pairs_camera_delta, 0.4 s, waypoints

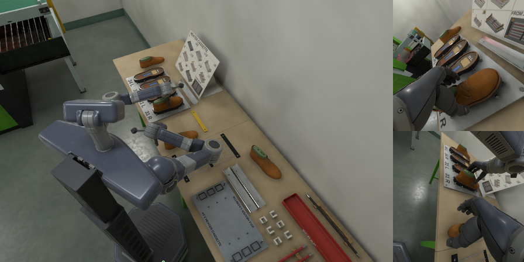R -219 34 1464, 3 61 79, 3 -79 61, 80, tips 15 -1 124, 21 93 126, 4 96 125, -13 97 122, -28 97 106. L -197 -198 1676, 3 60 80, 41 72 -56, 70, tips 15 -4 124, 21 -90 125, 3 -89 126, -12 -90 121, -27 -90 108. Base. Camera 2129, -2 -61 -79

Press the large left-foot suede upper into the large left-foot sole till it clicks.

R: position x=+100 y=+6 z=-24 rotation rx=+0.2 ry=+5.4 rz=+7.0 grip=-11 thumb thumb_x=+0 thumb_y=+8 thumb_z=+0 index index_x=+0 index_y=-3 index_z=-1 middle middle_x=+0 middle_y=-6 middle_z=+0 ring ring_x=+0 ring_y=-5 ring_z=+0 little little_x=+0 little_y=-5 little_z=+2 | L: position x=+8 y=-17 z=-70 rotation rx=+0.4 ry=+11.1 rz=+14.1 grip=+3 thumb thumb_x=+0 thumb_y=+2 thumb_z=+0 index index_x=+0 index_y=-1 index_z=+0 middle middle_x=+0 middle_y=-1 middle_z=+0 ring ring_x=+0 ring_y=-1 ring_z=+0 little little_x=+0 little_y=-1 little_z=+0 | base forward=+0 left=+0 turn_left=+0.0
